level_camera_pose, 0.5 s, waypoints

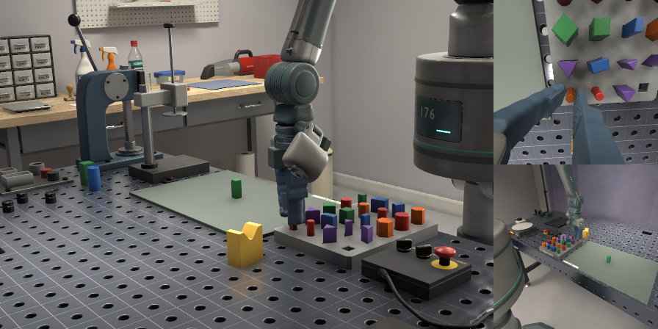R 77 375 1117, 0 100 -2, 32 -2 -95, 19. Base. Camera 425, -1 24 97, 100 4 0
R519594529500600498532498405019 B500500500

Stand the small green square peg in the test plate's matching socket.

R516579538501600498537498407026
